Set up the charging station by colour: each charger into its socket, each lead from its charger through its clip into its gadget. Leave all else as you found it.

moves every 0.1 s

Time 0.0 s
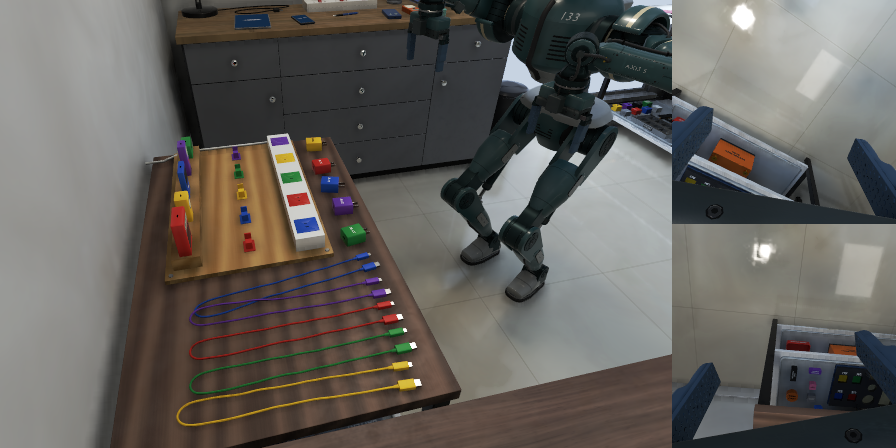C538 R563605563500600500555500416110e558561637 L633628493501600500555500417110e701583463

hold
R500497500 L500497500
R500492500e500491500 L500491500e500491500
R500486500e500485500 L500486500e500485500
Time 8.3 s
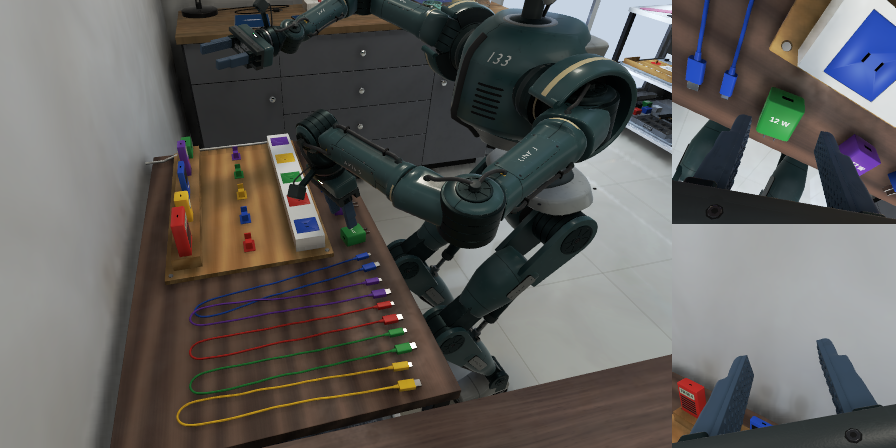C538 R432577491425502434436473572053e519563585 L506641432523597512448502585053e548593375

R486511512495515489500 L501505500502512501500
R488512511495515489500 L501502500
R490513509495515488500e495488488
R492515508496515488500e495492489
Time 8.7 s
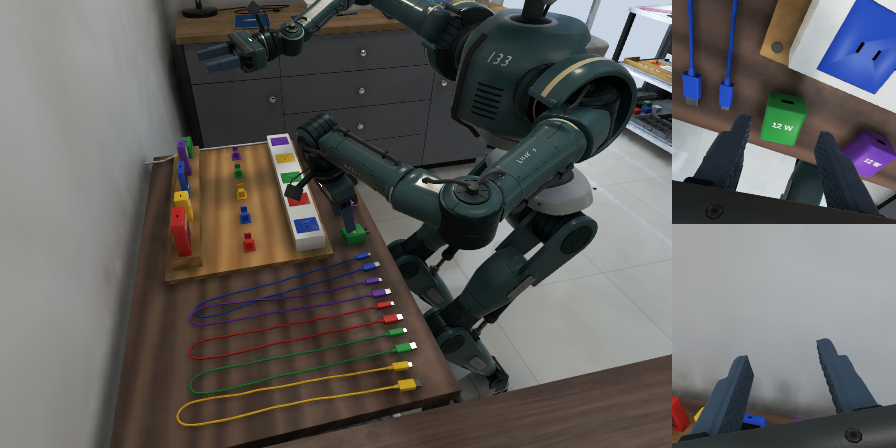C538 R426582495414511451450488586053e518556580 L506643432523597511457500590053e548594375

R496517506497514487500e494494489
R499518504498514487500e494495489
R503518501499514487500e493495487
R505519500500512487500e493497487
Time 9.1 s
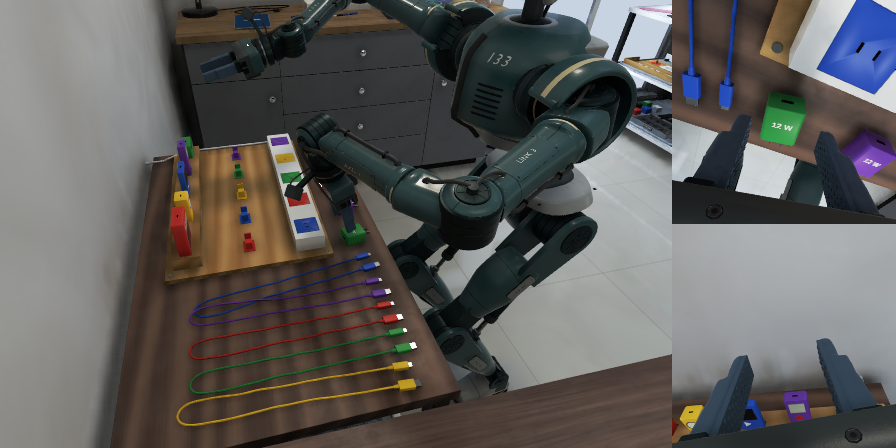C538 R426590498409526469468498595053e515554575 L506643432523597511457500590053e548594375

R504512499500508491500e495498492
R502504500
hold
hold
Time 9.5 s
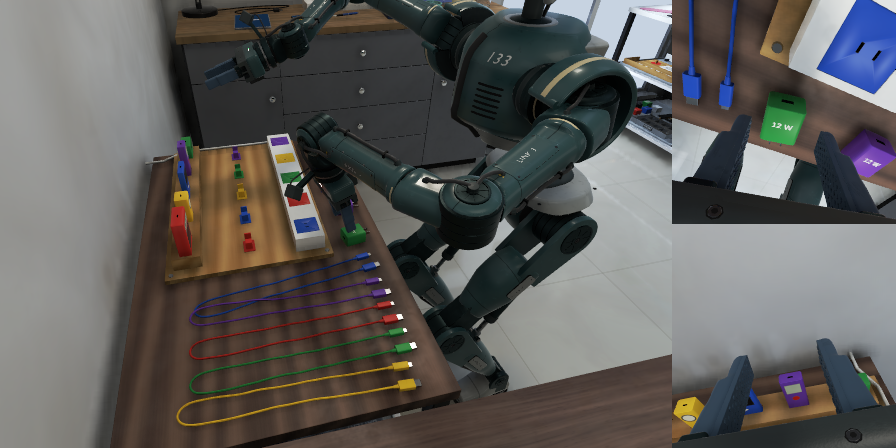C538 R427593497409534476474500597053e514553573 L506643432523597511457500590053e548594375

hold
hold
R507501508501500496500e506501509
R514502516502500492500e511502517
R519502522503500487500e515503522
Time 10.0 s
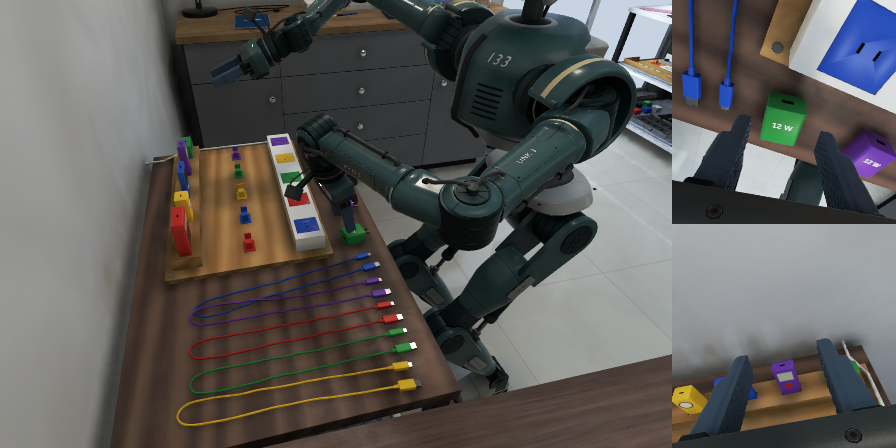C538 R431593502412541476474501597053e516554577 L506643432523597511457500590053e548594375

R521503524504500484500e516500521
R523503525505499482500
R523503525505499482500
R523504525504500482500
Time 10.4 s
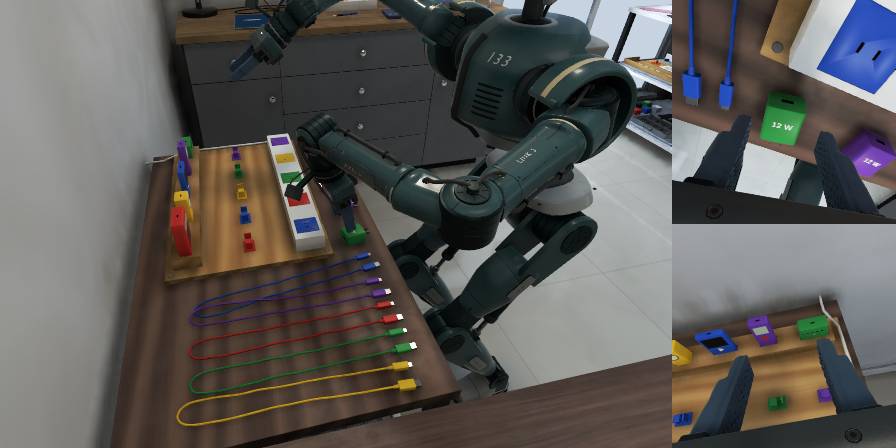C538 R440594513425563480474500597053e523553585 L506643432523597512457500590053e548594375

R523504525504500482500e511505513
R523504526505500482500
R523504526505500482500
R523503525505500482500
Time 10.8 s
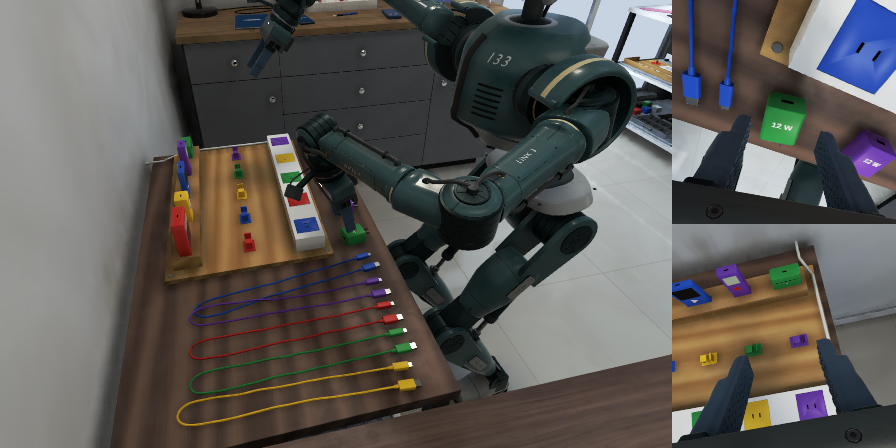C538 R448595522441579484474500597053e528554590 L506643432523597512457500590053e548594375

R523504525505500482500
R523504525505500482500
R523503525504500482500
R523503525504500482500
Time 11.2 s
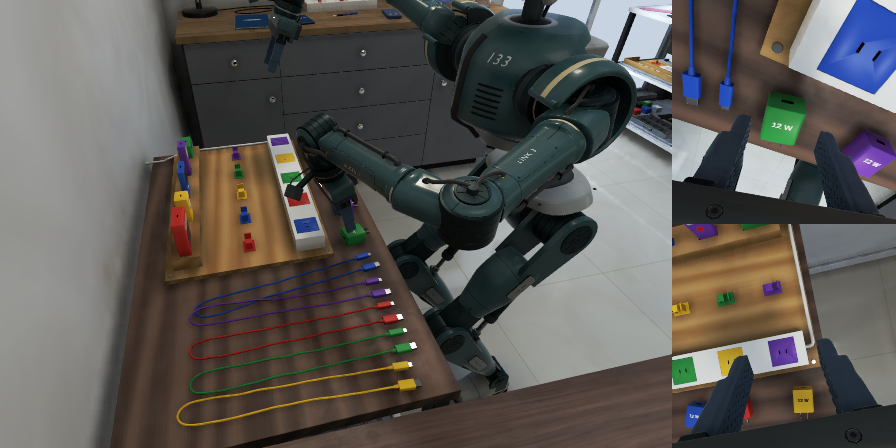C538 R459597534466594490474501596053e530555592 L506643432523597512457500590053e548594375

R522504525505500482500
R518504521505500482500e498494496
R513502515505500483500
R507500508503500489500
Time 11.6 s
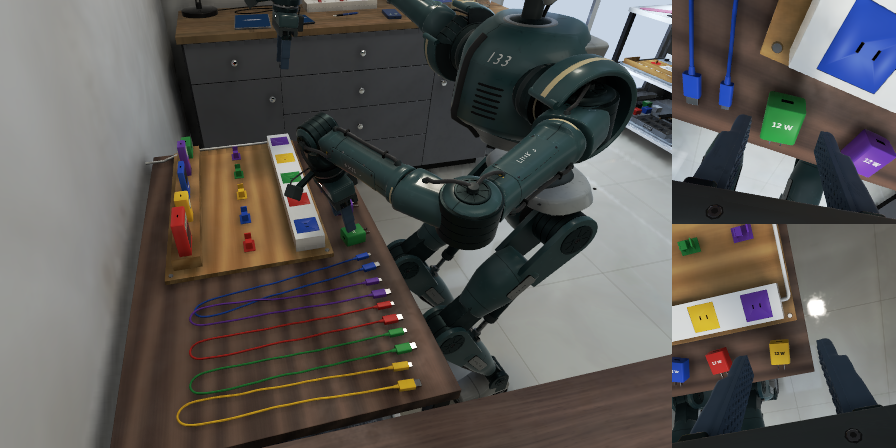C538 R466598542490599497474500596053e530553592 L506643432523597511457500590053e548594375

hold
hold
hold
L506513503499501500497
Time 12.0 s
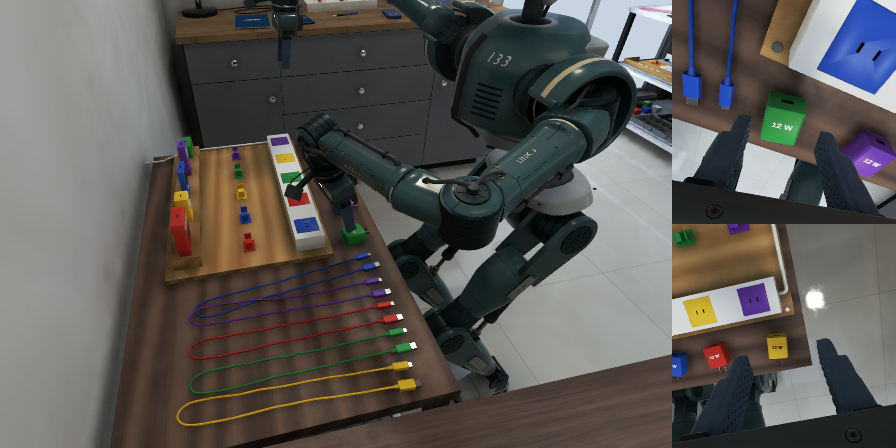C538 R466598542492600497474500596053e529553591 L506643432523597511457500590053e548594375

L512525506
L512528506
L507523503
L504517502
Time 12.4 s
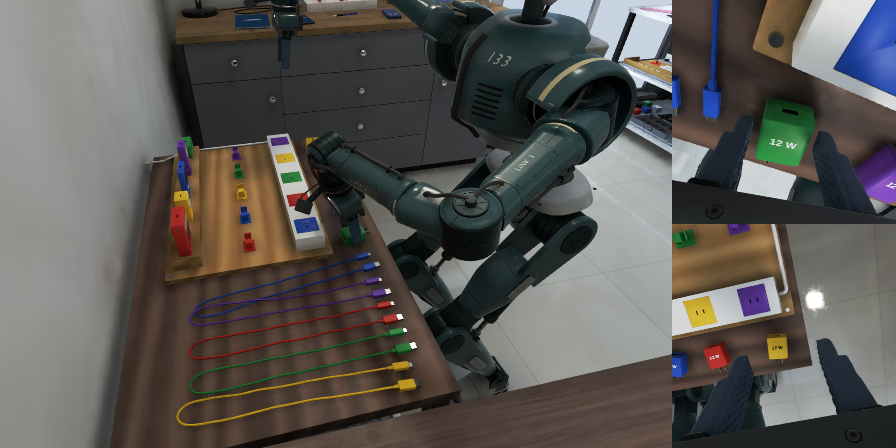C538 R466598542492600497474500597053e529553591 L511654434524597510458501591050e550599375

L503512501
L502507501
hold
L500500500
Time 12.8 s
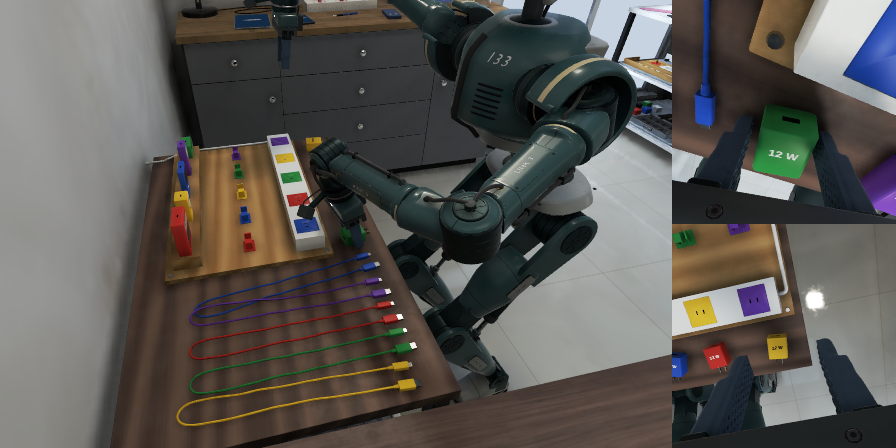C538 R466598542492600497474500597053e529553591 L511656434524597510458501591050e550601375

L500499500500500500460
L500499500500500500460
L500500500500500500460
L500500500500500500462
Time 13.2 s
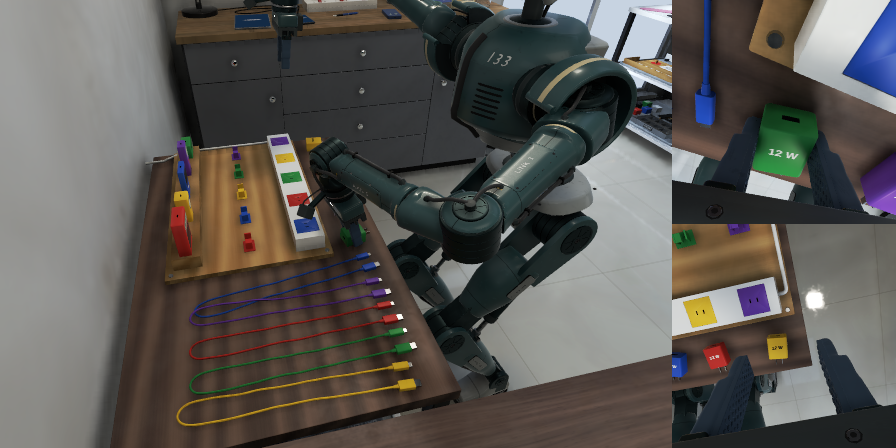C538 R466598542492600497474500597053e529553591 L511656434524597510458501591037e550600375

hold
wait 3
L499489502499501505500
L498478505497501511500
L497470509495501516500e497479496
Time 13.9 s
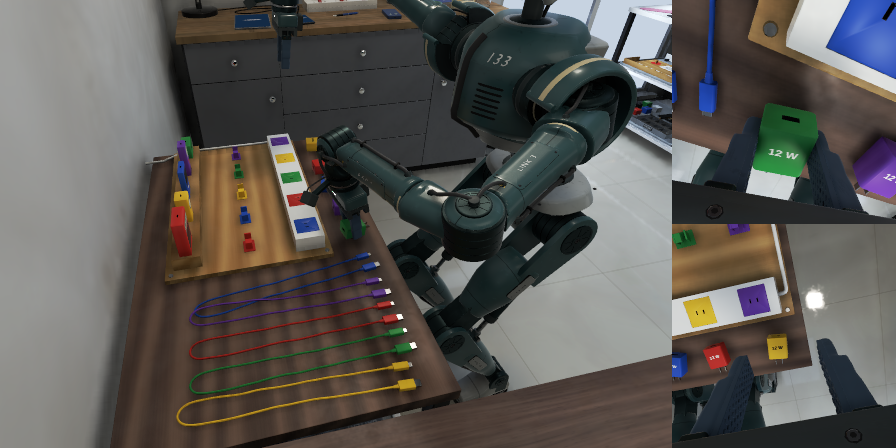C538 R466598542492600497474500597053e529553591 L511650436514599507459499591037e550598374

L495469513494502518500e493478501
L491470517493502518500e489483508
L488473521493502519500e486485513
L485478525494502519500
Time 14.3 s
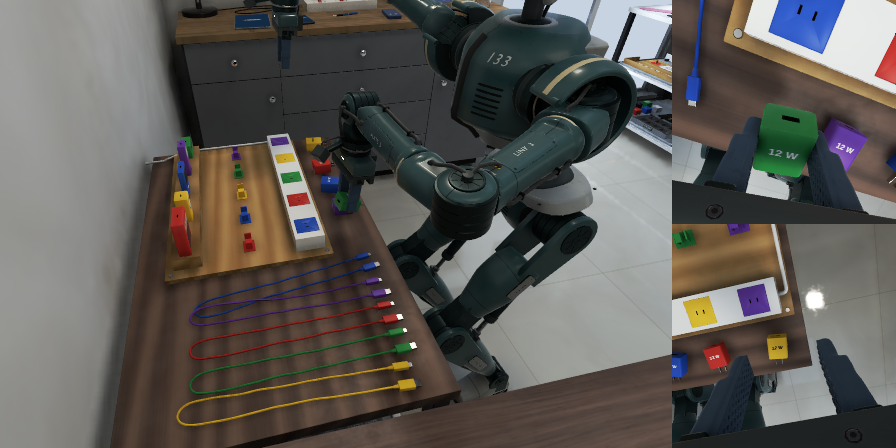C538 R466598542492600497474500597053e529553591 L507638443486599497462498592037e546590376

L483484527494502519500
R500500500 L481487528494501519500
L481490529493502519500
L481491529493502519500
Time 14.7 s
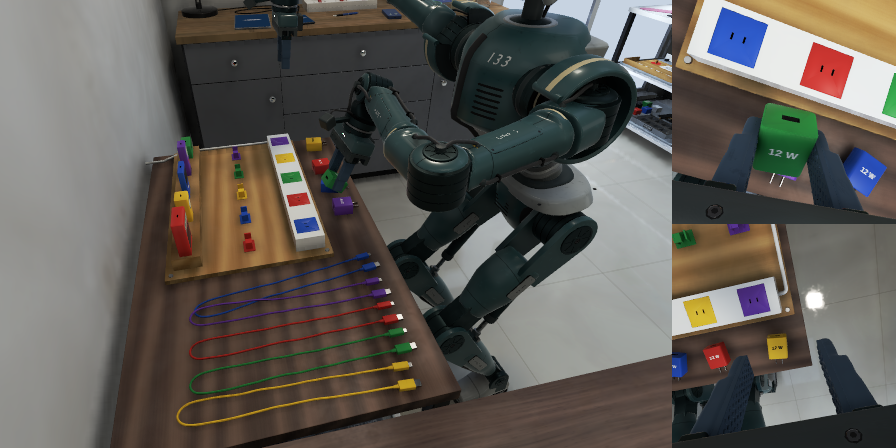C538 R466598542492600497474500597053e529553591 L500634453463592489465497593037e538586387

L481491529494502519500
L480491529494502520500
L480491529494502520500
L480491529494502519500
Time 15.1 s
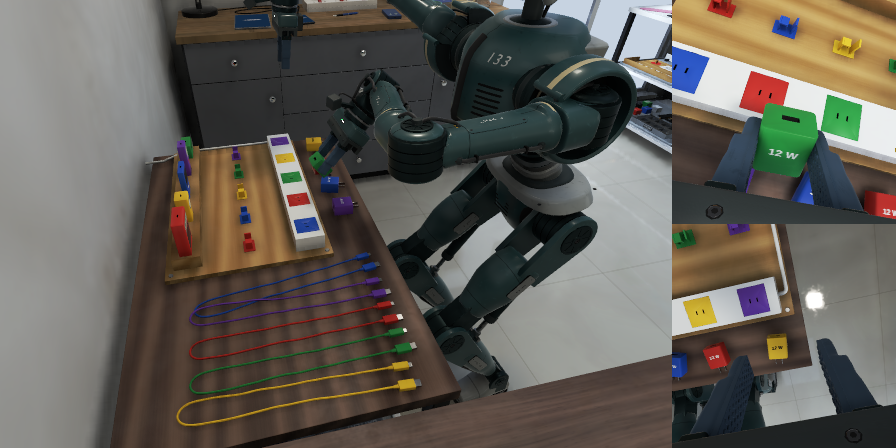C538 R466598542492600497474500597053e529553591 L491630465439577482468497595037e532583401

L480492528494502519500
L478494528493502519500
L476498526493502519500
L474505519494502519500
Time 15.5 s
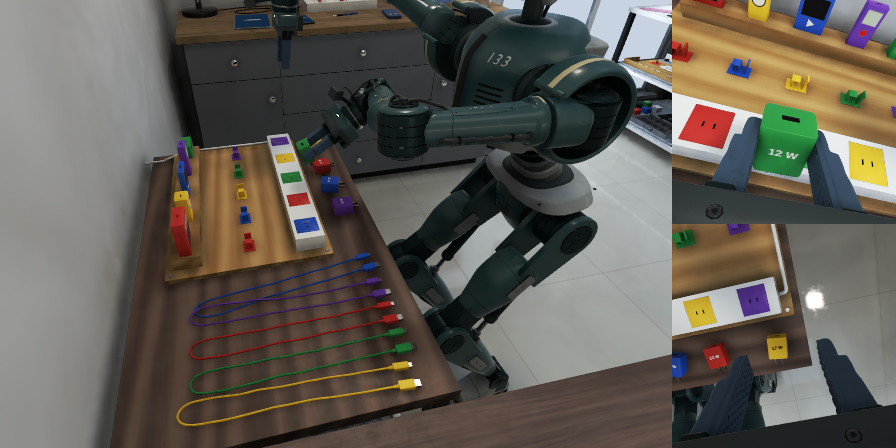C538 R466598542492600497474500597053e529553591 L481628477420556477471498596037e529582416

L473512511494502519500
L477516504494502519500
L484514500494502518500
L492509498496501511500
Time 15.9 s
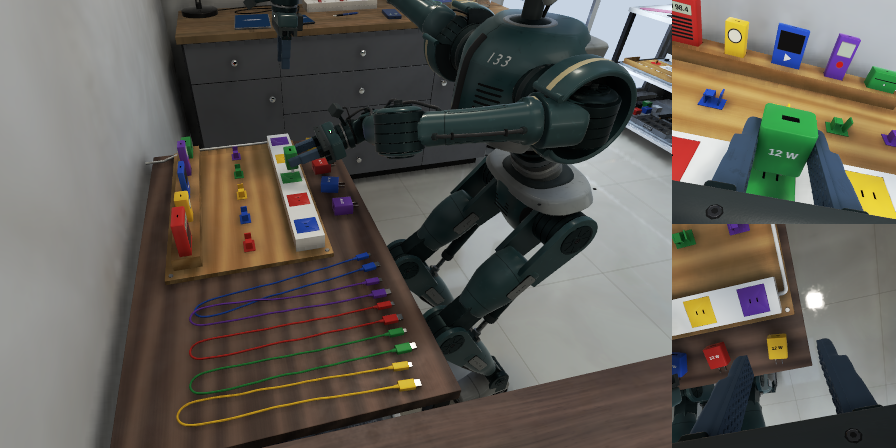C538 R466598542492600497474500597053e529553591 L472633480408530475474499597037e529587425

hold
L500501499500500500500
hold
L500501500
L500506500
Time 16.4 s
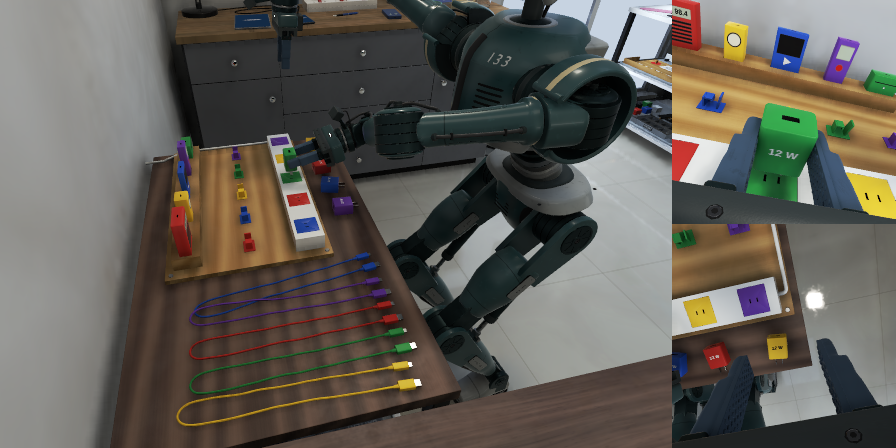C538 R466598542492600497474500597053e529553591 L471634479407526475474500597037e529588425

L500510500501500500500
L500510500
L500507500
L500507500
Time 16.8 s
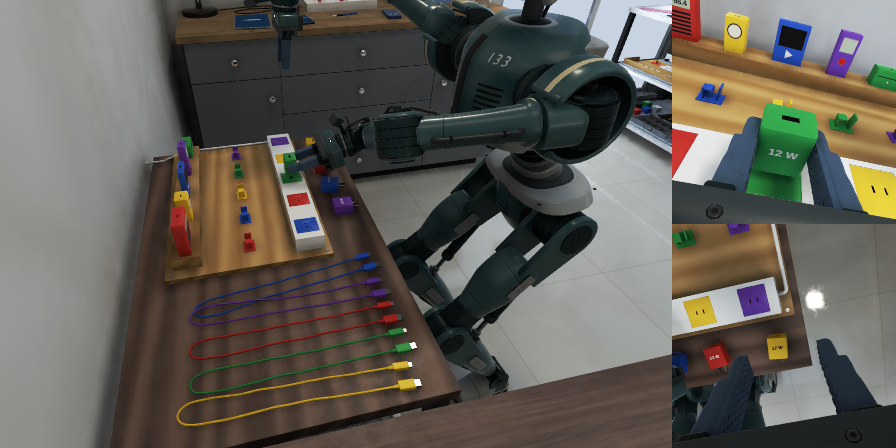C538 R466598542492600497474500597053e529553591 L471637479407526476474499597037e529590426

L500507500500500499500
L500506500
hold
L500505500
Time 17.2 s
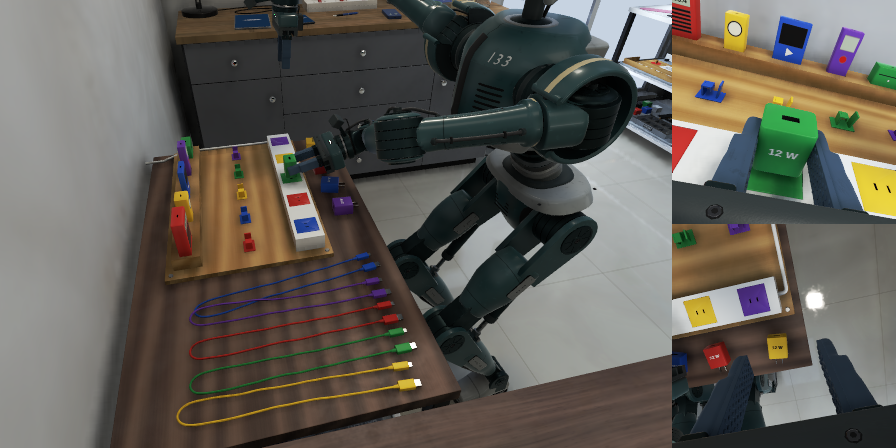C538 R466598542491600497474500597053e529553591 L471639479407526476474499597037e529591426

hold
L500503500
L500506500
L500509500
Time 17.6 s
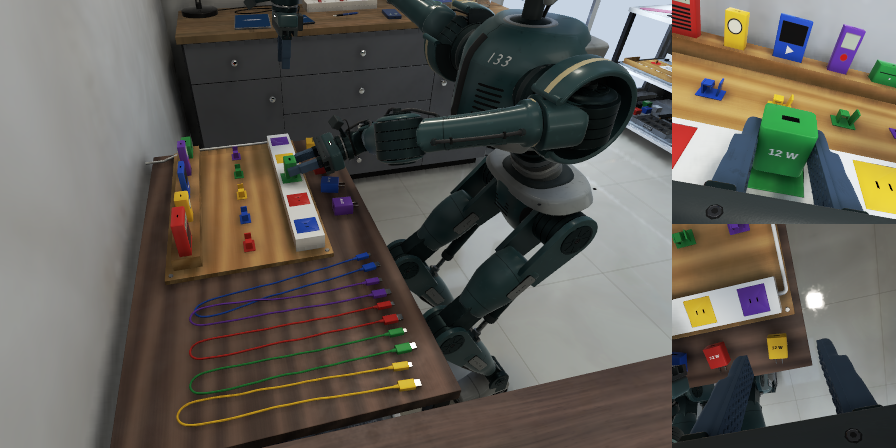C538 R466598542492600497474500597053e529553591 L471639479407526475474499597037e529591426

L500511500
L500513500501500497500
L500516500501500495500
L500518500
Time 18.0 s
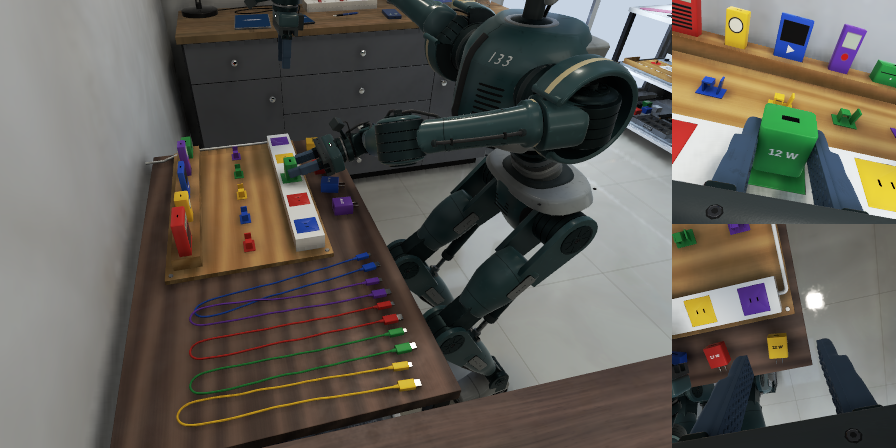C538 R466598542491600497474500597053e529553591 L471641479407526475474499597037e530593427

L500515500
hold
hold
L500508500501500497500
L500503500500500499519
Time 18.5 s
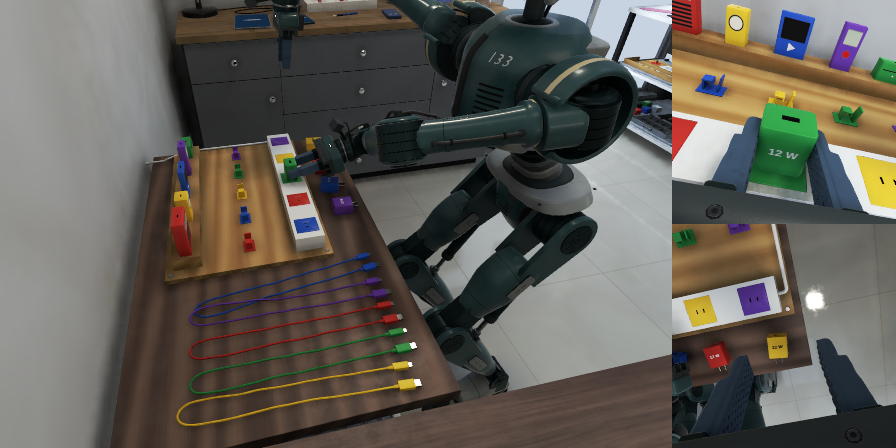C538 R467598542491600497474500597053e529553591 L471641479407526475474499597037e530593427

L500502500
hold
hold
R501503499 L501497499
